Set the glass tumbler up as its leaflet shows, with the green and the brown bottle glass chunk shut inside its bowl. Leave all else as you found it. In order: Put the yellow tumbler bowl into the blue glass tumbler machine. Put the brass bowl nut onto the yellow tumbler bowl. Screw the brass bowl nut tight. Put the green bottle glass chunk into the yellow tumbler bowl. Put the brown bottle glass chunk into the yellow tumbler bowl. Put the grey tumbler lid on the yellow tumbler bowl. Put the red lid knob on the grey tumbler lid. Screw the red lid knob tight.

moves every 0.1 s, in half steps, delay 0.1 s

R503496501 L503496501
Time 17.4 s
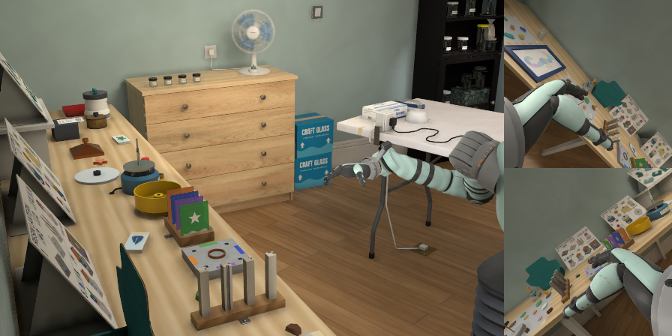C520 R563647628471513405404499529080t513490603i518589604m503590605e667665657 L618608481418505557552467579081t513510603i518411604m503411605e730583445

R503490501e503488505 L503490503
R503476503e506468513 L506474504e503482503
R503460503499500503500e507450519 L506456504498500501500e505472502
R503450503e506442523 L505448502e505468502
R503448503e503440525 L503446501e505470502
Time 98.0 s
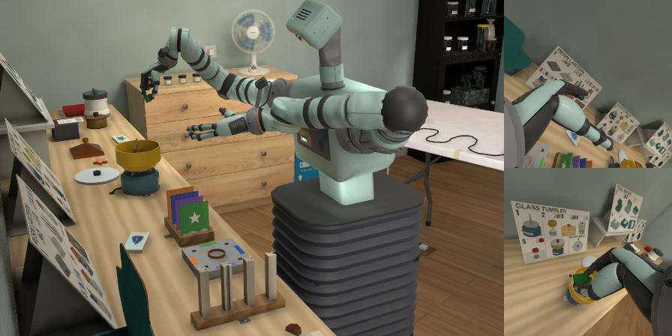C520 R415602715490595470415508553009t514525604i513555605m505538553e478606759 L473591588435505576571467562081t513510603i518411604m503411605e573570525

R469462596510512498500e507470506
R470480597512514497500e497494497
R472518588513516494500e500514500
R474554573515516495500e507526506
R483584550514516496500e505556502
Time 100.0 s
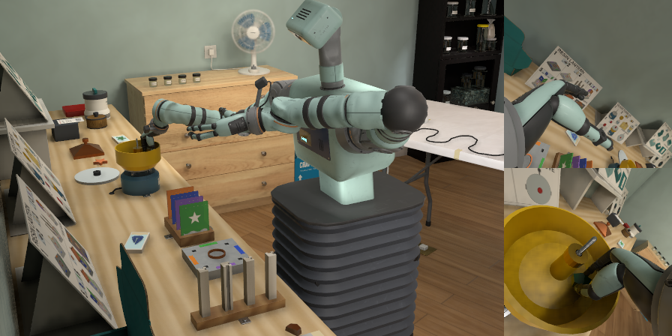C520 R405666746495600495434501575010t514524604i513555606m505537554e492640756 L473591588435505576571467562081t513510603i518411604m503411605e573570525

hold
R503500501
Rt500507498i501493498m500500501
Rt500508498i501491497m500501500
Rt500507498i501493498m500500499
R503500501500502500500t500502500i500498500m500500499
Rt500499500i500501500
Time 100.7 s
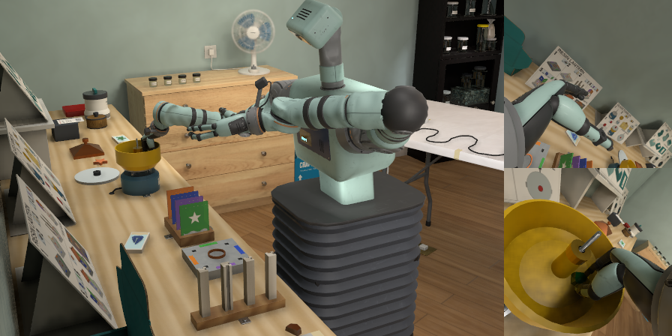C520 R405667746495600495434500575010t514524604i513554605m505538554e492640756 L473591588435505576571467562081t513510603i518411604m503411605e573570525

Rt500499500i500502500
Rt500498500i500502500m500500501
Rt500498500i500503500
Rt500494500i500506500m500500502
Rt500495500i500507500m500499504
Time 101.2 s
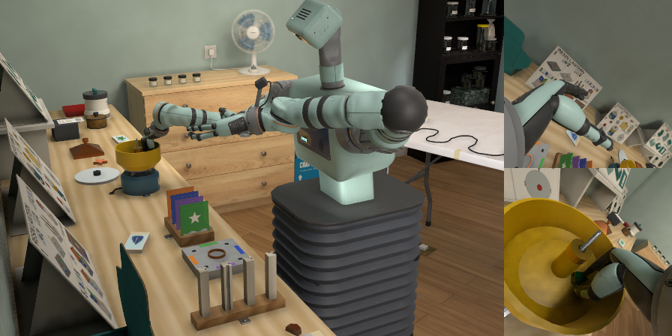C520 R405668747495600495435500576013t514521605i513556605m505538554e492640756 L473591588435505576571467562081t513510603i518411604m503411605e573570525

Rt499497500i500506500m500500505
R502496499i500504500m500500505
Rm500500505
R503496497i500499500
Ri500498500
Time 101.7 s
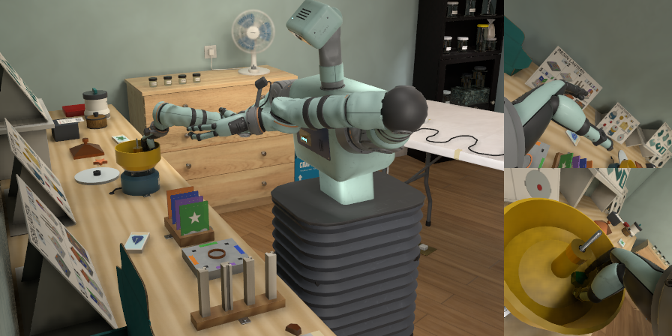C520 R405668747495600495435500576021t513517605i513564605m505537560e492640756 L473591588435505576571467562081t513510603i518411604m503411605e573570525

hold
R504496498
Ri500499500
hold
R502484499500498500500
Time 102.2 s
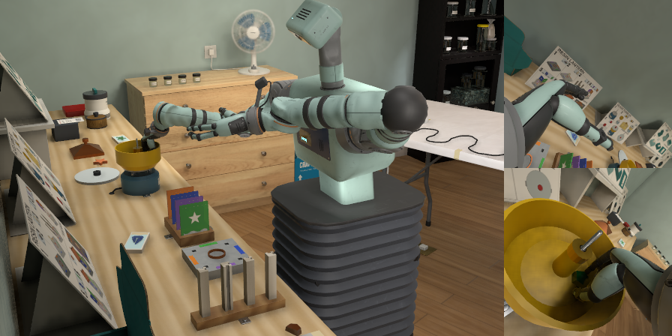C520 R406668746495600495435500576020t513517605i513562605m505537562e492640756 L473591588435505576571467562081t513510603i518411604m503411605e573570525

R502460499
R503440501
R501428502
R502424499
R502422499
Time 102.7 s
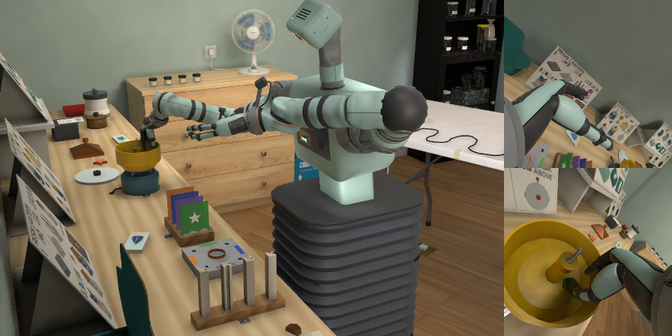C520 R405656746495600495434500575019t513517605i513561605m505537562e490636757 L473591588435505576571467562081t513510603i518411604m503411605e573570525

R501424488497500503500
R502428471493502510500
R502438446489504514500
R500454423485504520500
R500472410482506524500
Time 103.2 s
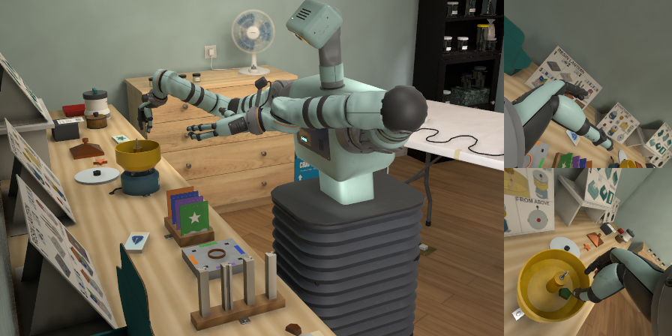C520 R405636737486598489436499577019t513517605i513561605m505537562e483628757 L473591588435505576571467562081t513510603i518411604m503411605e573570525

R500492403480506523500e479522472
R499506402480506524500e480534465
R499514402480506524500e482540462
R500520403480504524500e484544457
R500524403482504524500
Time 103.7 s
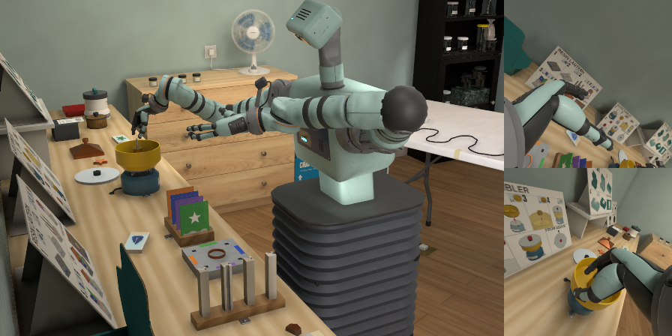C520 R403636712465591476440499580019t513517605i513561605m505537562e479634750 L472591588435505576571467562081t513510603i518411604m503411605e573570525

R500524405481506522500
R500522410481506522500
R500518423485504520500e498548444
R500514443489502514500e505550443
R502506466493502508500e506534460
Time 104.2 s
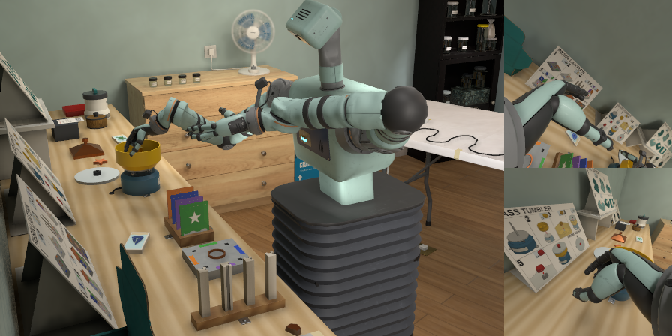C520 R401643687446576465445500583019t513517605i513561605m505537562e476647735 L473591588435505576571467562081t513510603i518411604m503411605e573570525

R503500488e501514484
Re502502499
hold
hold
hold
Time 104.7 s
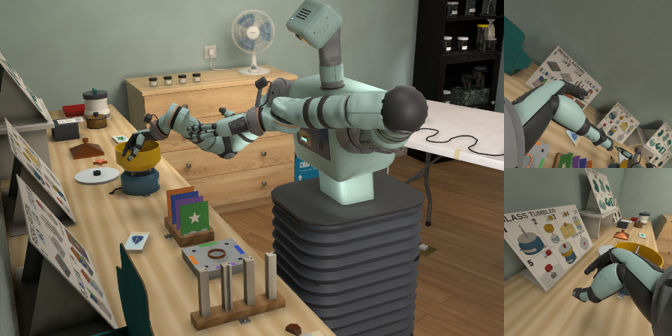C520 R401644682443573463445500584019t513517605i513561605m505537562e477651730 L473591588435505576571467562081t513510603i518411604m503411605e573570525

hold
R501498502
hold
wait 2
B500501500
B498506500
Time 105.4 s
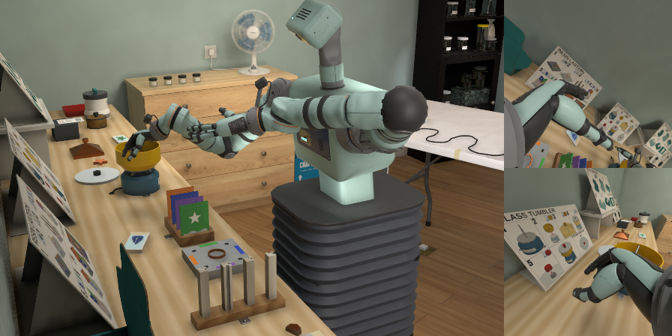C520 R401644683443573463445500584019t513517605i513561605m505537562e477651730 L473591588435505576571467562081t513510603i518411604m503411605e573570525

B496514500
R507494497501500502500 B495521500
B493528500
B491535500
B490541500
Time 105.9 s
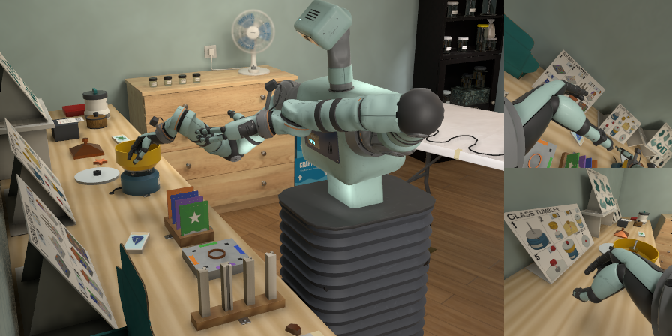C520 R410644672443573463445500584019t513517605i513561605m505537562e485651720 L481591577435505576571467562081t513510603i518411604m503411605e582570514

B488546500
R502496499 B487551499
R504494498 B486556499
B485559500
B484562500
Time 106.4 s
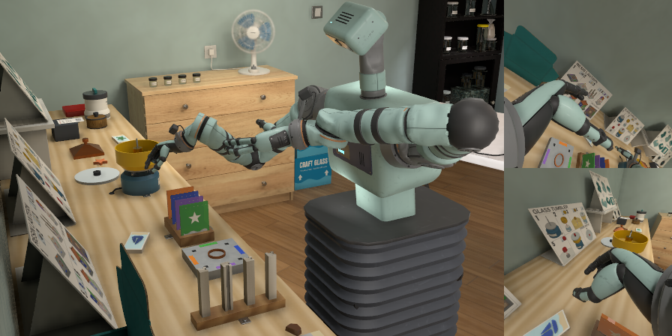C520 R428644649443573463446500584019t513517605i513561605m505537562e504651696 L499591554435505576571467562081t513510603i518411604m503411605e600570490

B484565500
B483567500
B483567500
B483568500
B483567500
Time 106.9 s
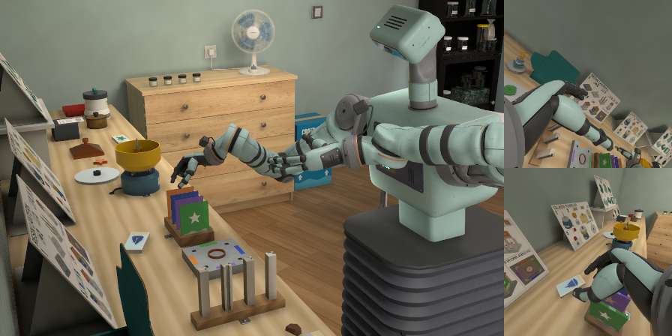C520 R452644618443573463446500584019t513517605i513561605m505537562e528651666 L523591523435505576571467562081t513510603i518411604m503411605e624570460

B483565499
B484563499
B485560500
B486556500
B487551500
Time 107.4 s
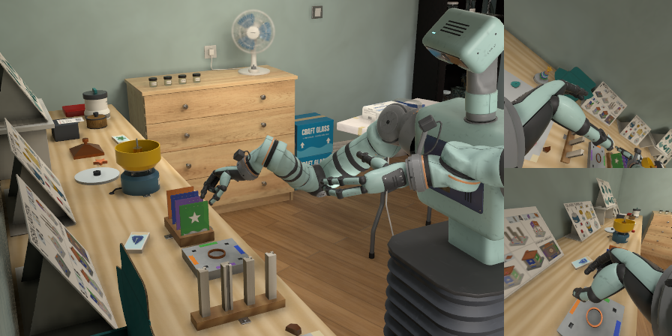C520 R474644590443573463446500584019t513517605i513561605m505537562e550651638 L545591495436505576571467562081t513510603i518411604m503411605e646570432

B488546500
B489541500
B491535500
B493528500
B495521500
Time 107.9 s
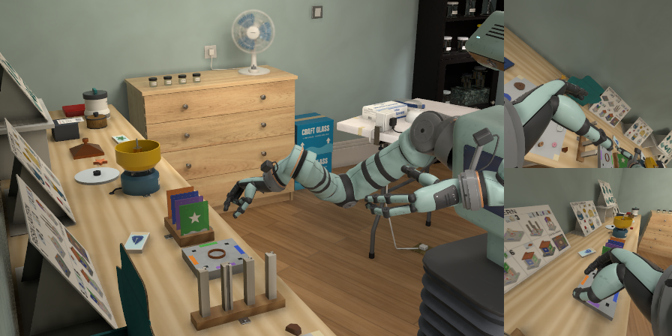C520 R487643573443573463446500584019t513517605i513561605m505537562e562651623 L559591478436505576571467562081t513510603i518411604m503411605e657570417

B496515500
B498507500
hold
hold
hold
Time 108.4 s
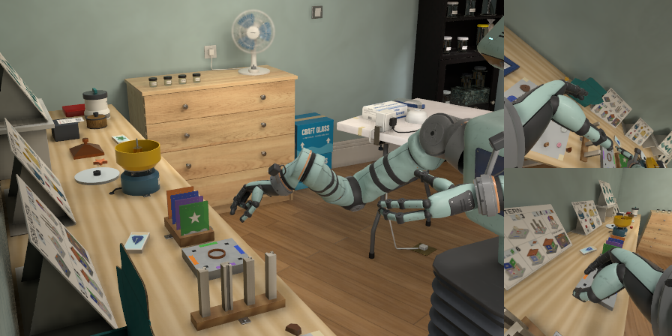C520 R490644570443573463446500584019t513517605i513561605m505537562e566651617 L561591474436505576571467562081t513510603i518411604m503411605e662570411

hold
hold
R521498484500498500500t500496500i500504500e509518481
R539502471500494500500t500493500i500507500e518540459
R553506458500492500500e533558437
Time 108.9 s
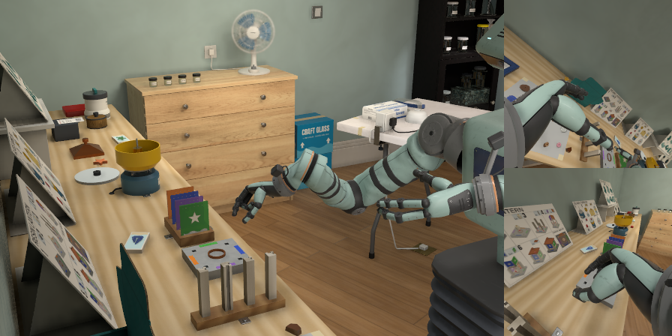C520 R493644567443573462445500583022t513516605i513563605m505537562e567653615 L561591475436505576571467562081t513510603i518411604m503411605e662570411

R568508447500492500500e542564419
R575508439500492500500e550556418
R577510438500490500500e550546426
R577514438500488500500e553538438
R575520439500488500500e556532450
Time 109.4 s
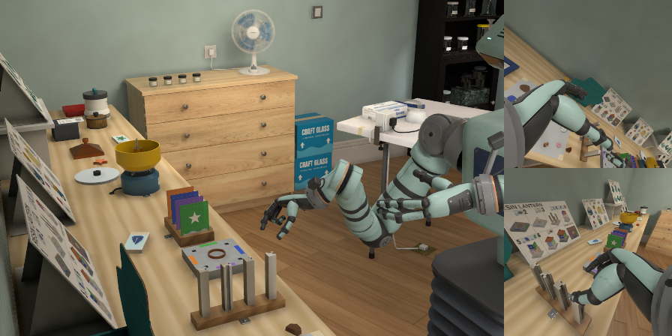C520 R514648550447573456436500577029t513510605i513568605m505537562e582670593 L561591475436505576571467562081t513510603i518411604m503411605e662570411

R574528442500488500500e550522475
R568540447500488500500
R551562459500488500500e545514526
R532580474500486500500
R513590485500486500500
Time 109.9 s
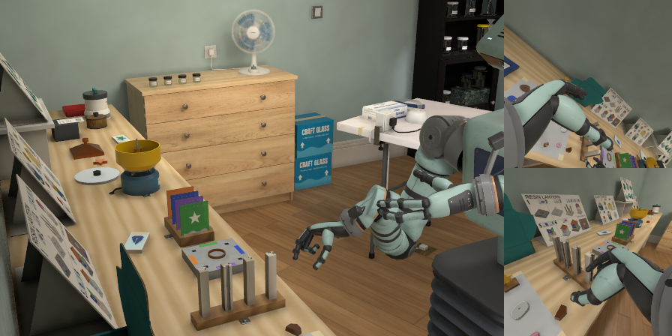C520 R530662536452573451428499570030t513510605i513568605m505537562e594675596 L561591474436505576571467562081t513510603i518411604m503411605e662570411

R498590490499490498500e494488564
R487574486499494498500e484488538
R482552484e492496506
R489528490e500500496
hold
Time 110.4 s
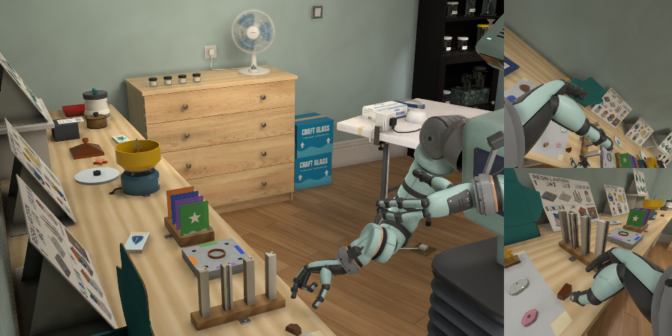C520 R527680532455573449425500566030t513510605i513568605m505537562e593673604 L561591475436505576571467562081t513510603i518411604m503411605e662570411

hold
hold
hold
hold
hold
R495514489
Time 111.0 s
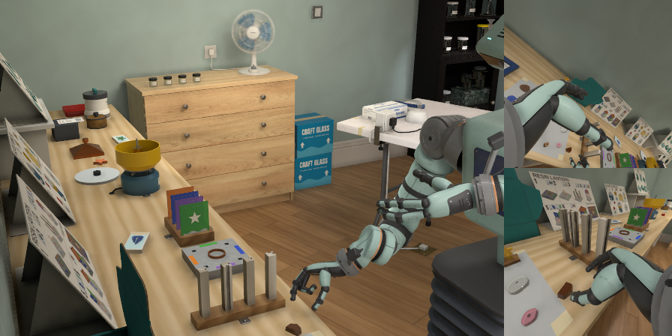C520 R527680532455573449425500566030t513510605i513568605m505537562e593673603 L561591475436505576571467562081t513510603i518411604m503411605e662570411

R488530479
R485534476e495502480
R485532476t500504500i500497500e502506475
R486528480t500506500i500495500
R489522485t500506500i500495500
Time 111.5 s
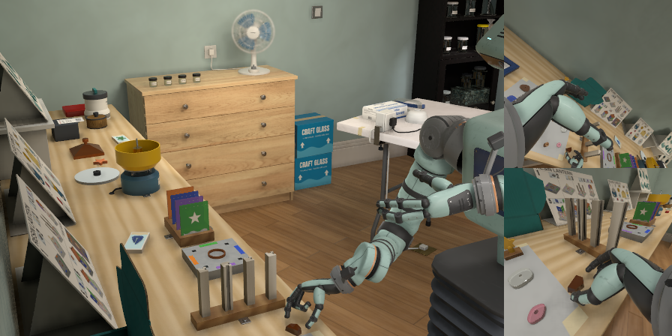C520 R523690526455573449425500566026t513513605i513566605m505537562e592674598 L561591475436505576571467562081t513510603i518411604m503411605e662570411

R494510492t500505500i500495500
Rt500504500i500496500
R501498502t500504500i500496500
Rt500504500i500496500
Rt500505500i500496500
Rt499505499
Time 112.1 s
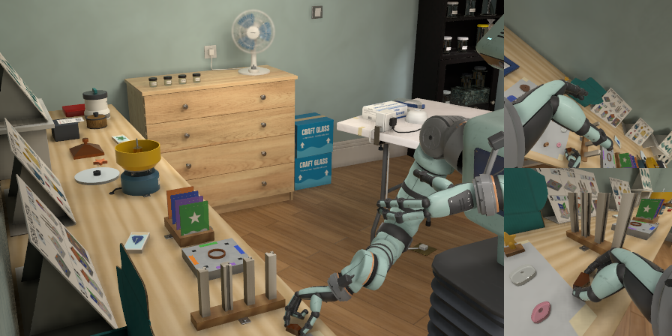C520 R522691524455573449425500566018t513518605i513560605m505537562e591674597 L561591475436505576571467562081t513510603i518411604m503411605e662570411

Rt500509498i501492498m500500498
Rt500507498i501493498m500500497
Rt500507499
Rm500500497
hold
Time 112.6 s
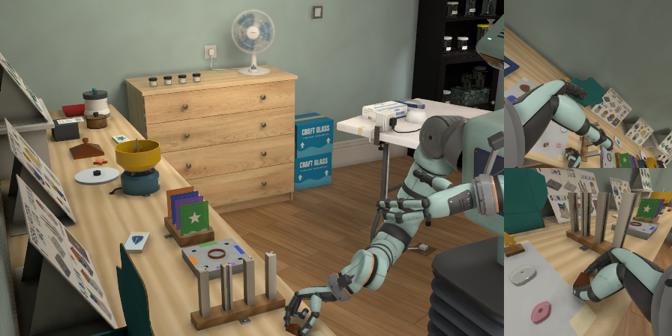C520 R522691524455573449425500566017t513519605i513559605m506537559e591674597 L561591475436505576571467562081t513510603i518411604m503411605e662570411

Rm500500497
R501494502
R501476502
R500454500500498500500
R496434495500488500500e479492498
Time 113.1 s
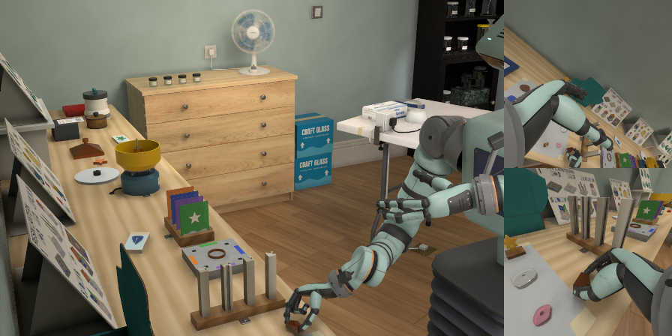C520 R522686524455573448424500565017t513519605i513559605m506537556e591674596 L561591475436505576571467562081t513510603i518411604m503411605e662570411

R490420493500476500500e462484509
R488410492500468500500e452478511
R485402491500466500500e444474508
R484400490500464500500t500508498i500493499m500500499e440468503
R484400490500464500500e436462501
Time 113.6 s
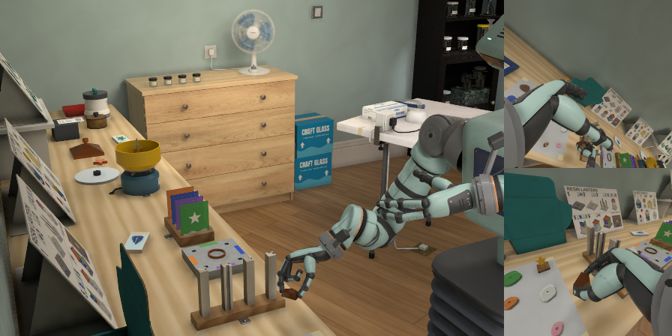C520 R518662521472574438409500541016t513519605i513559605m506537556e578668598 L561591475436505576571467562081t513510603i518411604m503411605e662570411

R483398488497464499500e436456499
R484400490497464499500t501508498i501491498m500500499e434452495
R486404489500464500500t501509498i502490498m500501498e436448494
R487410491500468500500t501511498i502488498e439446493
R490428493498476501500t501512497i502488497
